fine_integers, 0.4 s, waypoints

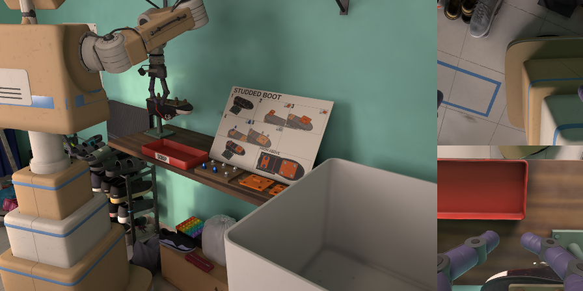R 340 -255 960, 0 0 -100, 43 90 0, 20, tips 0 -19 146, 0 18 147. L 272 219 727, 0 0 -100, 0 -100 0, 126, tips 0 75 146, 0 -74 147. Base. Camera -865 -861 1269, 90 27 -35, 29 -96 0
34029,-25505,96038,-6875,-30652,30,2007,0,-1875,14600,0,1792,14665,27161,21930,72666,31399,-1,-21,12610,0,7457,14601,0,-7405,14655,0,0,0

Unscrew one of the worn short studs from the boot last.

34092,-25496,96013,-6879,-30644,16,2033,0,-1873,14605,0,1827,14676,27210,21942,72634,31417,-1,-39,12610,0,7457,14601,0,-7405,14655,1767,2917,339
